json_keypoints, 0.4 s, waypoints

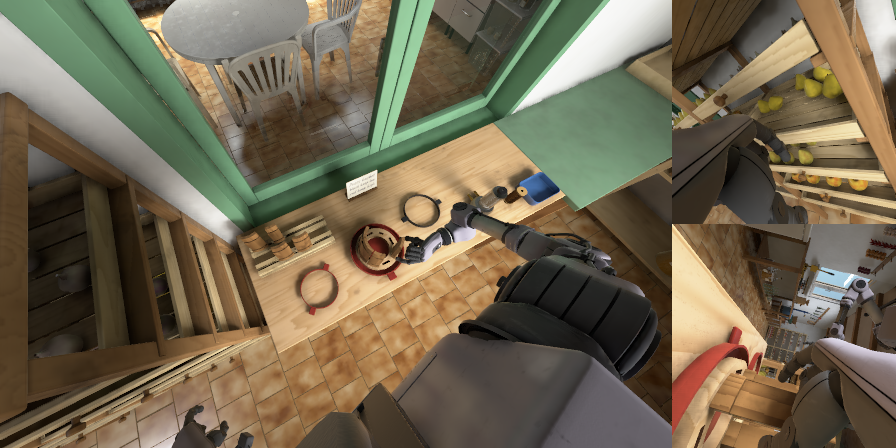R 216 -369 107, 78 51 -37, -49 86 13, 42, tips 15 8 124, 24 85 126, 5 44 74, -11 40 66, -27 38 59. L 230 349 225, 16 7 -98, -89 -42 -17, 34, tips 15 -12 124, 23 -80 125, 5 -43 74, -11 -40 66, -27 -38 60. Base. Head -41 68. Camera 203 -38 917, 28 -25 -93, -66 -75 0
{"right": {"points": [122.8, -430.1, 151.7, 231.6, -396.1, 102.8, 200.9, -342.8, 111.1], "thumb": [15.3, 7.5, 124.2], "index": [24.0, 85.5, 125.9], "middle": [5.0, 43.7, 74.2], "ring": [-11.3, 40.4, 65.6], "little": [-27.0, 37.6, 59.3]}, "left": {"points": [211.1, 340.3, 343.0, 205.7, 337.9, 220.2, 254.1, 360.4, 229.5], "thumb": [15.2, -12.5, 124.1], "index": [23.5, -80.0, 125.3], "middle": [5.0, -43.4, 74.2], "ring": [-11.3, -40.0, 66.0], "little": [-27.0, -37.5, 59.7]}, "base": [0.0, 0.0, 0.000], "head": [-0.724, 1.187]}

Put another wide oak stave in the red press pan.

{"right": {"points": [95.2, -448.1, 173.2, 204.1, -414.3, 124.9, 173.9, -361.4, 133.0], "thumb": [15.2, 7.6, 124.2], "index": [24.0, 84.1, 125.9], "middle": [5.0, 43.8, 74.3], "ring": [-11.6, 40.8, 65.4], "little": [-27.3, 37.5, 58.4]}, "left": {"points": [211.0, 340.4, 343.0, 205.5, 337.6, 220.1, 253.8, 360.5, 229.5], "thumb": [15.3, -12.6, 124.2], "index": [23.6, -80.5, 125.8], "middle": [5.0, -43.1, 73.4], "ring": [-11.5, -40.0, 65.5], "little": [-27.0, -37.5, 59.8]}, "base": [0.3, 0.5, 0.001], "head": [-0.721, 1.187]}
